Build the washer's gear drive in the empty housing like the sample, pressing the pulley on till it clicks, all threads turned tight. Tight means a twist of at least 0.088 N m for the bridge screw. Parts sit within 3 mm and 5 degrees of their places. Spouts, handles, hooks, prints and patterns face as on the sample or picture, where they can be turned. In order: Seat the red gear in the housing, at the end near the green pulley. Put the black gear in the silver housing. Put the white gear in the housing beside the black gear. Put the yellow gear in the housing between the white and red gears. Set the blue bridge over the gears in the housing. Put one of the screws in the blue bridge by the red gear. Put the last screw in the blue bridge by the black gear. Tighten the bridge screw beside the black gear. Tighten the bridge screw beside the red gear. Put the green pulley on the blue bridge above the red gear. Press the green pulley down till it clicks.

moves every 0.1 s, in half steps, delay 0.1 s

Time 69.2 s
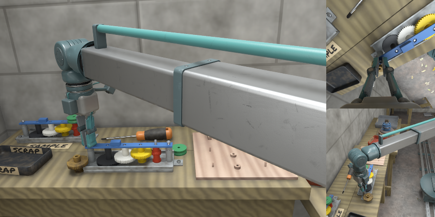C520 R444579412500600500567500426009e461524393

R502502501500648500500
R502502501500648500500
R500502500500648500500
R501502498500646500500
R501502498500646500500
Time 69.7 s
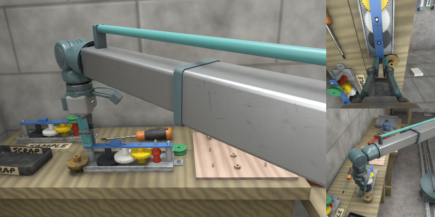C520 R444579412500600500480500402009e461524393

R501502498500646500500
R501502498500648500500
R501502498500648500500
R501502498500646500500
R501502498500646500500
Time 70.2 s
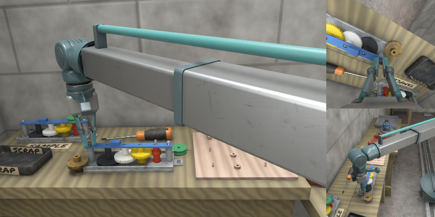C520 R444579412500600500405500468009e461524393

R501502498500646500500
R501502498500648500500
R501502498500648500500
R498502499500648500500
R498502499500646500500
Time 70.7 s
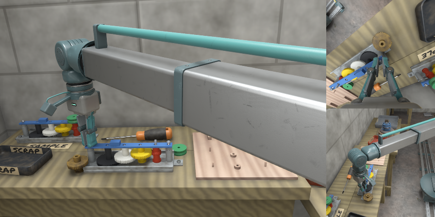C520 R444579412500600500425500566009e461524393

R498502499500646500500
R498502499500646500500
R500502500500648500500
R500502500500640500500
R500502500500600500500
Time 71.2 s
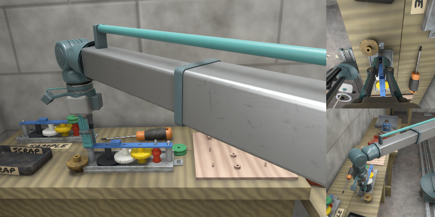C520 R444580412500600500519500598009e461524393

R500502500500556500500
hold
hold
hold
hold
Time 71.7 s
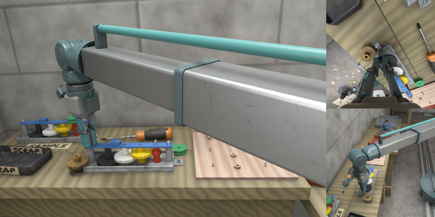C520 R444580412500600500560500580009e461524393

R500502500500496500506
R500502500500486500500
R500500500500448500500
R500500500500404500500
R498502499500372500500
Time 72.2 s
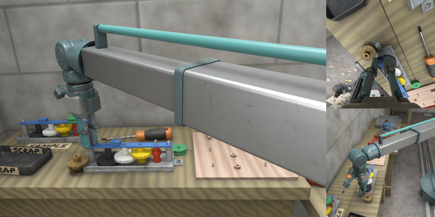C520 R444579412500600500547500588015e461524393

R499502502500358500500
R499502502500354500500
R499502502500354500500
R500500500500354500500
R500502500500354500500
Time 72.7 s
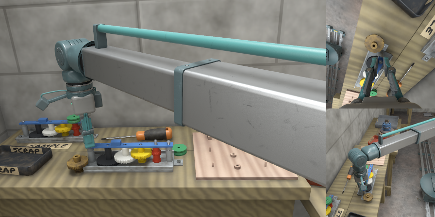C520 R444579412500600500451500587015e461524393

R500500500500354500500
R500500500500354500500
R500500500500354500500
R500500500500354500500
R500500500500352500500
